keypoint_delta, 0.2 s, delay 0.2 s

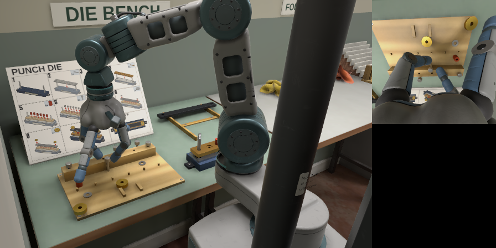R -186 429 672, 1 100 0, -97 1 25, 22, tips 0 -20 157, 124 0 139, 0 21 157, -124 0 138. Base. Camera 514, 2 44 90, 100 -4 0

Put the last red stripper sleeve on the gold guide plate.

R435535470494501503502500498t500501500i500500500m500500500r500500500 B500500500
